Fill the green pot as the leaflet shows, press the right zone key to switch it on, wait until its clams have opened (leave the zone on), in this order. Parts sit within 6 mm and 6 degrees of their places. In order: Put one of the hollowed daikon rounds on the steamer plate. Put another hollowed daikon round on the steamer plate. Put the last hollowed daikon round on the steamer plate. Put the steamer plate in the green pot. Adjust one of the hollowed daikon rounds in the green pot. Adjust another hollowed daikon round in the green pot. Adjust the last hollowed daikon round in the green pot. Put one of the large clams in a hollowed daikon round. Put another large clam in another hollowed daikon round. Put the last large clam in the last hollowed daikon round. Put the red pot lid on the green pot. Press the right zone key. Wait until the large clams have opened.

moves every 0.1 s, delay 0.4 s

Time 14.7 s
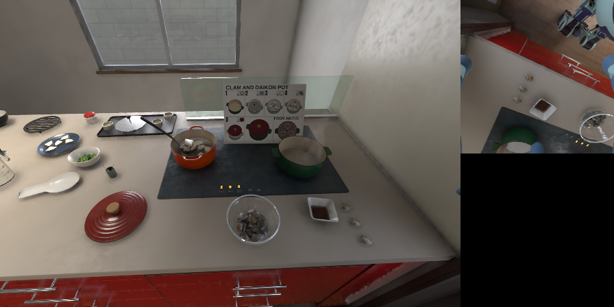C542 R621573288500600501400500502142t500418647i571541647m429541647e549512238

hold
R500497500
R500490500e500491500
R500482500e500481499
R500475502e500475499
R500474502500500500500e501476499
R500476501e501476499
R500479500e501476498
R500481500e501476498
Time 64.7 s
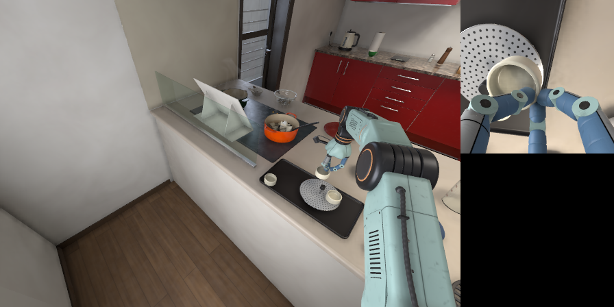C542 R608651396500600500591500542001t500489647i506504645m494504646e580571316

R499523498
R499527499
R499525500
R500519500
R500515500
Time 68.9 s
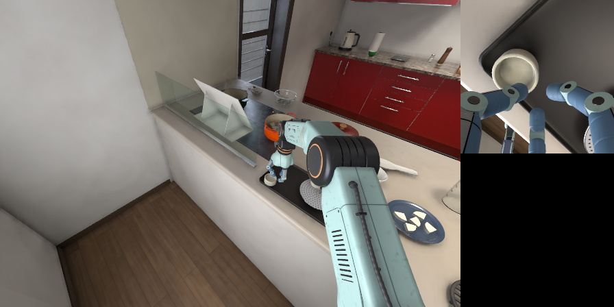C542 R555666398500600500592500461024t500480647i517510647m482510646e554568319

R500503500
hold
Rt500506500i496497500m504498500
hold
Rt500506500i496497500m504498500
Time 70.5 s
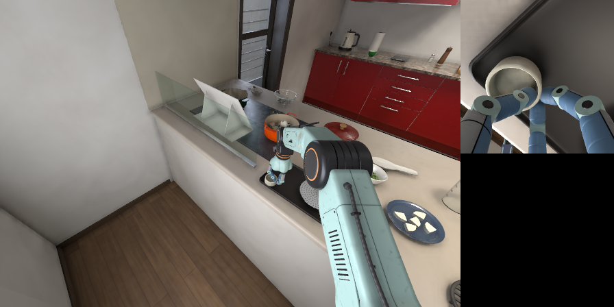C542 R555673398500600500592500461005t500490647i509506647m490506647e554572321

R500499500m507492495
R500492500
R501484499
R506475495500501500500
R513469491500502500500
R523470483500504500500i494490495m506493496
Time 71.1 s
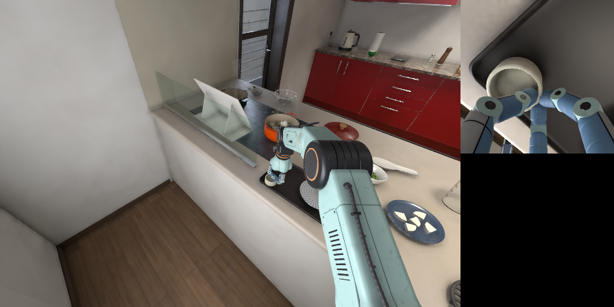C542 R555672398500600500592500461001t500492647i506506646m493506645e554572321

R532473476500505500500
R537478472500506500500
R538482471499507500500
R539487471499507500500
R540491470500506500500
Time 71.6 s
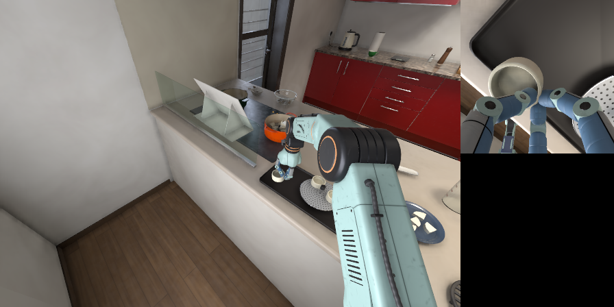C542 R563658393500600500590500457001t500492647i506506646m493506645e557561315

R537496472500506500500
R533498475499506500500t500511494i495490495m505492496
R525500482499504499500
R516500488499502499500
R507500494500501500500
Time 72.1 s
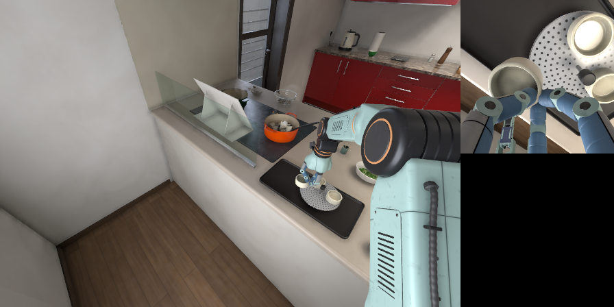C542 R584651377500600501585501447001t500492647i506506646m493505645e566545304

R502500498500501500500
hold
Rt500512494i496491496m504493497
R500501500
R499507501
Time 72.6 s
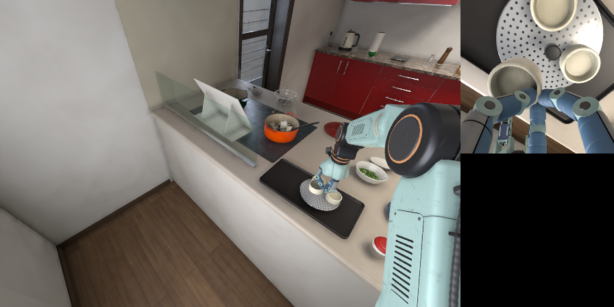C542 R594651370500600500582500442001t500491648i506505646m493505645e572542300

R499515502
R499523502
R499527501
R499525500
R500520500
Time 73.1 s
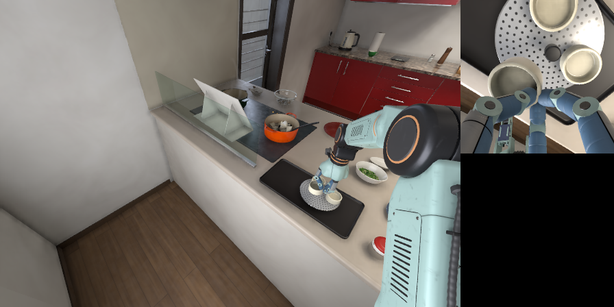C542 R594653370500600500581500442001t500491648i506505646m492505646e572542301

R500514500t500513493m503492496
R500512500t500510495i496494497m503495497
R500506500t500503498i499498499m501498499
Rt500499500i501500500m499500500
Rt500496500i503501500m497501500
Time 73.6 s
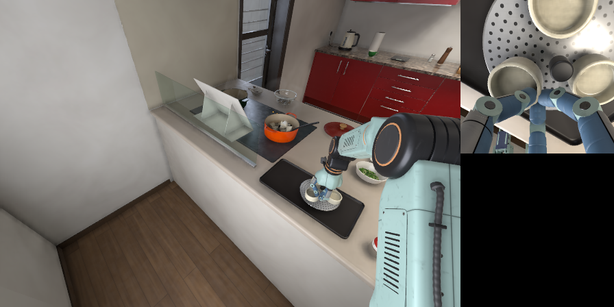C542 R593665370500600500581500442001t500491648i506505646m492505646e573548305

Rt500494500i505502500m495502500
Rt500490500i509503500m491504500
Rt500490500m493503501
Rt500491500i504501500m497501501
hold
hold
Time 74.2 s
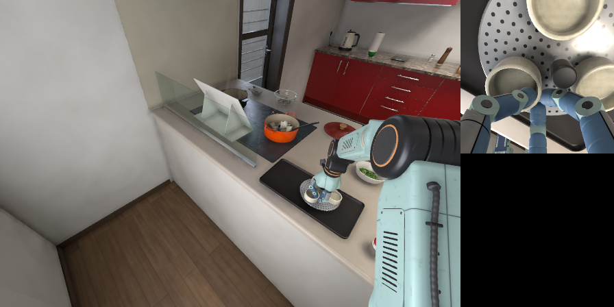C542 R594667371500600500581500442006t500489647i509507646m490507646e573550306

hold
Rt500500501
Rt500501501
R500496500
R500488500t500502501
R500477500500499500500t500502500
R500467500500497500500t500502500
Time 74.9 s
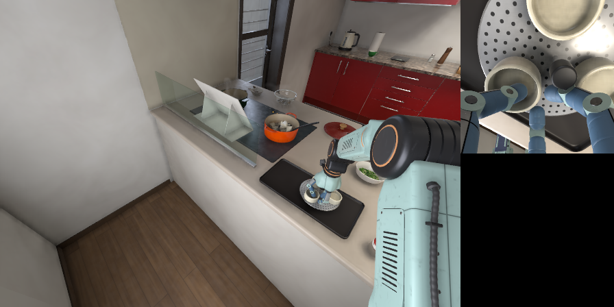C542 R594667370500600500581500442021t500479646i515509646m485509647e573550306

R501466501500490500500t500494499i507504500m493504500
R502472503500480500500
R503482504499470500500t500494500
R503492504499464500500
R503499504500462501500
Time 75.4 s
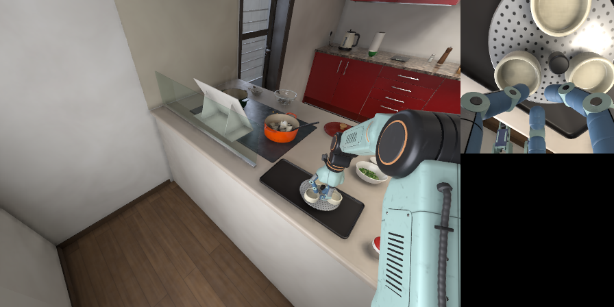C542 R593658370500600500582500443019t500482647i515509646m485509647e572545303

R503501505500461501500
R503501505500460500500
R503501504500461500500
R503501504500461500500
R503501505500460500500
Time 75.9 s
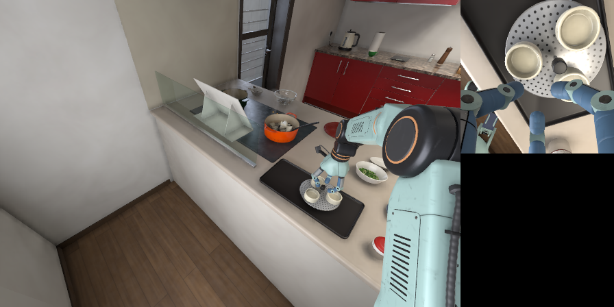C542 R595650372500600500600500495034t500475647i522513646m478513647e572543301

R503501505500460501500
R503501504500460501500
R503501504500460500500
R503501504500460500500
R503500505500461500500
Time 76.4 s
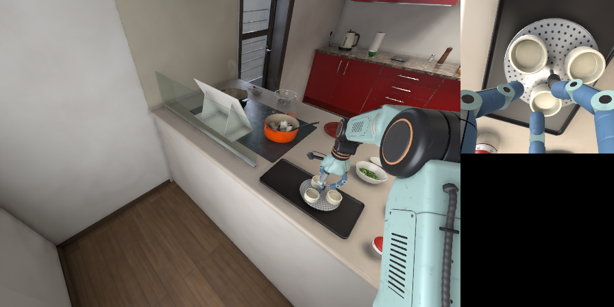C542 R596650375500600500576500564034t500475647i522513646m478513647e573545303

R503500505500460500500
R503501504500460500500
R503501504500461501500
R503501504500463501500
R502501504500468500500
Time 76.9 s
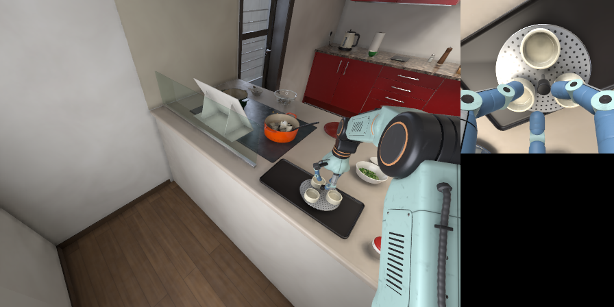C542 R598650377500600500513500599034t500475647i522513646m478513647e574547304

R501500503500476500500
R501500502500483500500
R501500501500490500500
hold
hold
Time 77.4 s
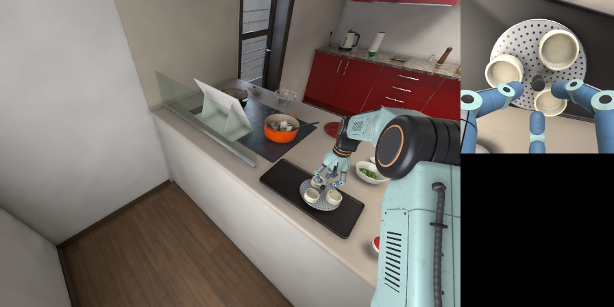C542 R599651379500600500446500584034t500475647i522513646m478513647e575550306

R500507500
R500513500
R500519500
R500520500
R500518500
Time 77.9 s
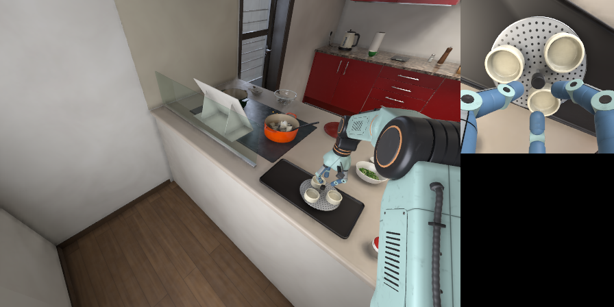C542 R600651380500600500433500574034t500475647i522513646m478513647e575550306

R500514500
R500507500
R500502500
hold
Rt500506500i496497501m505497500
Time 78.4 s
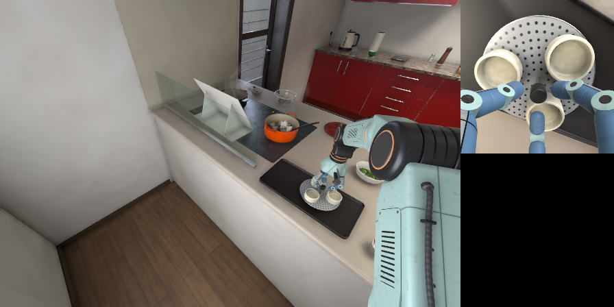C542 R600659380500600499433500574034t500475647i522513646m478513647e576554309

Rt500512500i491494501m510494500
Ri490494500m510494500
Rt500504498i495497498m505497498
Rt500510495i487493493m513493493
Rt500517491i479488486m520489487
R500500500t500517491i479488486
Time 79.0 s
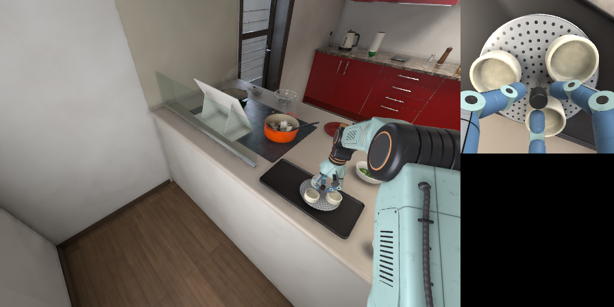C542 R600662380500600500433500574026t500480647i519511647m481511647e576555309

Rt500513493i482489489m515491491
R500498500
R500491500
R499481499
R497472492
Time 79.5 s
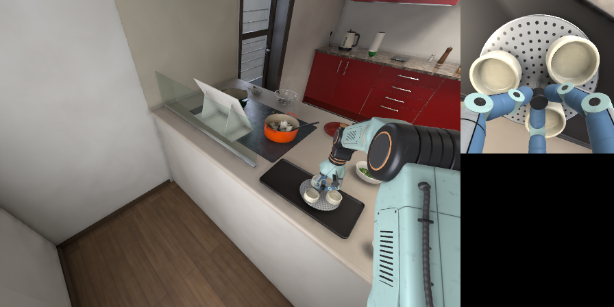C542 R600662380500600499433500574013t500486646i514509646m488507645e576555309

R494466484t500514493i481488488m517491490
R490465471500499500500t500516491i479487486m519489487
R486469461t500518490i477485484m521488486
R485471456t500519489i476485482m523487484
R484471455
